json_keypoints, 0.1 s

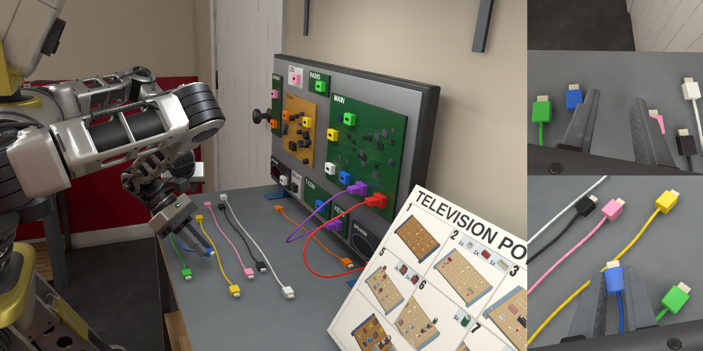R 367 -29 45, 56 -43 -71, -61 -79 1, 17. L 391 287 65, 18 68 -71, 97 -25 0, 30. Base. Camera 192 -853 524, 33 88 -35, 94 -35 1
{"right": {"points": [299.6, 23.3, 130.3, 377.8, -14.1, 45.4, 355.5, -43.3, 45.6]}, "left": {"points": [369.5, 204.7, 149.4, 414.9, 280.7, 64.6, 366.8, 293.1, 64.6]}, "base": [0.0, 0.0, 0.000]}

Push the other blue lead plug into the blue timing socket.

{"right": {"points": [290.9, 14.8, 131.8, 370.4, -16.4, 46.9, 361.1, -34.1, 47.0]}, "left": {"points": [338.0, 205.2, 131.6, 382.8, 281.3, 46.7, 334.7, 293.6, 46.8]}, "base": [0.0, -0.1, 0.000]}
